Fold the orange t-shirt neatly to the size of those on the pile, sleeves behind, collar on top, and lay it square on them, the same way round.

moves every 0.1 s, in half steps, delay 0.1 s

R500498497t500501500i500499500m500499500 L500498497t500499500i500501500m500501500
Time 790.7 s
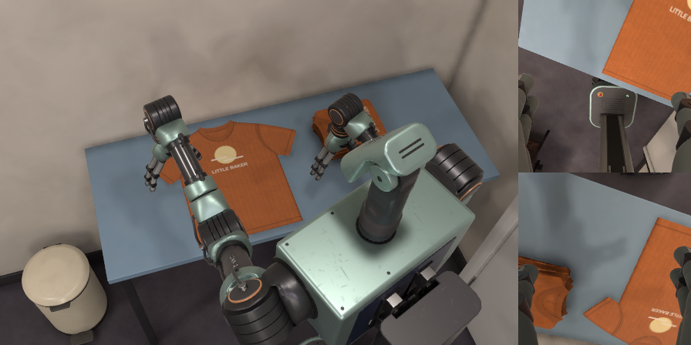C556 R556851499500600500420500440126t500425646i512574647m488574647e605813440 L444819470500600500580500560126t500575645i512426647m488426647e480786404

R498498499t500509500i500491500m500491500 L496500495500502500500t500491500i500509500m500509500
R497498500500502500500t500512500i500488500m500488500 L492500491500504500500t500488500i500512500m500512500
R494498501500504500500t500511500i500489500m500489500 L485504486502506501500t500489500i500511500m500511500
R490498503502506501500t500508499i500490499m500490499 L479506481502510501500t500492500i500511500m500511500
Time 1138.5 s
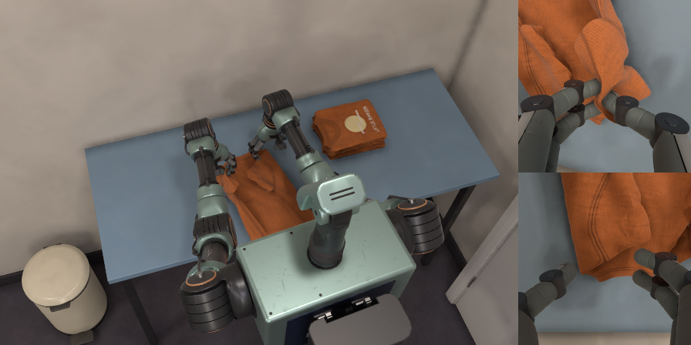C556 R506875526488599502413491452056t500463645i512537647m488536647e549829455 L474879509526596508405527484000t500505642i512492645m488492645e472826426

hold
hold
B500496500
B499484500
B497468500
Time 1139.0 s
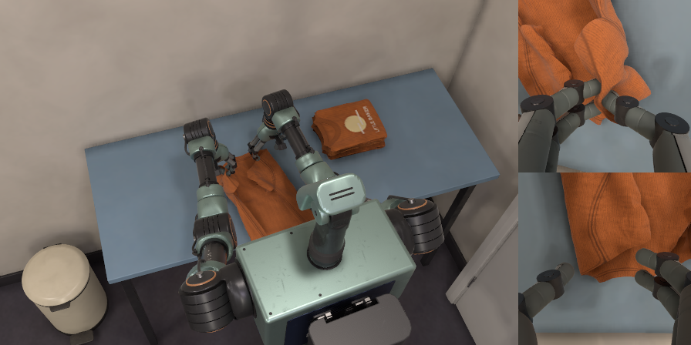C556 R506875526489599502413491452059t500461645i512538647m488538647e550829455 L474879509527596508405528484000t500505642i512492645m488492645e473826426

B496457500
B496455500
B497462500
B498478500
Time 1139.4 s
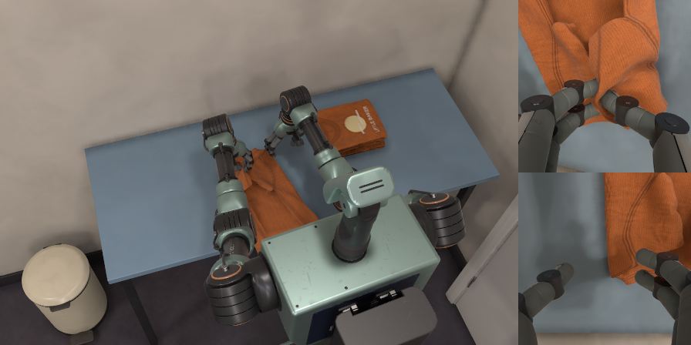C556 R522875530489599502413491452060t500461645i512538647m488538647e565829459 L490879514526596508405527484000t500505642i512492645m488492645e488826430

hold
hold
hold
hold
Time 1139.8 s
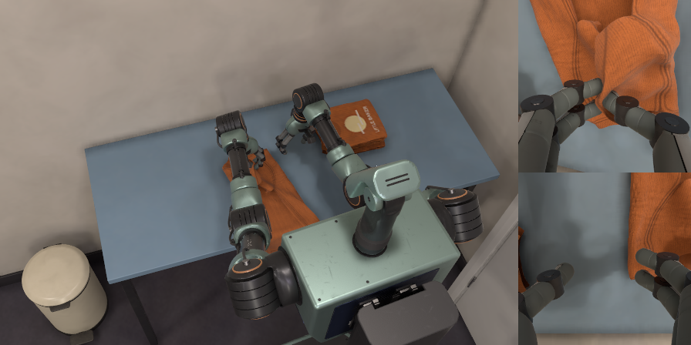C556 R527875532489599501413491452060t500461645i512538647m488538647e570829460 L494879515526596508405527484000t500505642i512492645m488492645e493827431

hold
hold
hold
hold
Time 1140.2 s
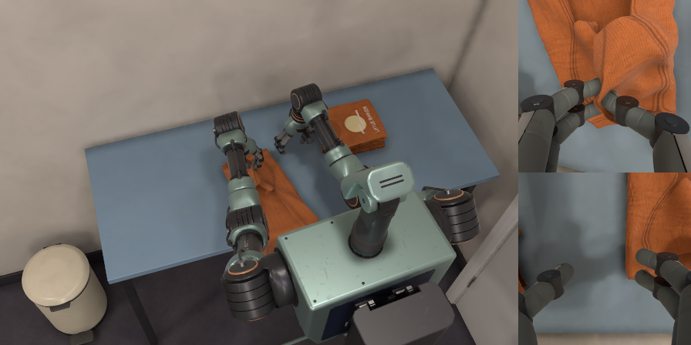C556 R527875532488599502413491452060t500461645i512538647m488538647e570829460 L495879515526596508405527484000t500505642i512492645m488492645e493826431

hold
hold
hold
hold
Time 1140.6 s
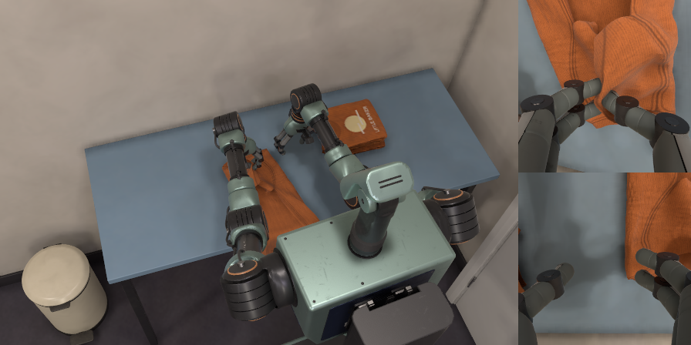C556 R527875532489599502413491452060t500461645i512538647m488538647e570829460 L494879515527596508405528484000t500505642i512492645m488492645e493826431

hold
hold
hold
R501498498t500501500i500499500m500499500 L508502499501504498500
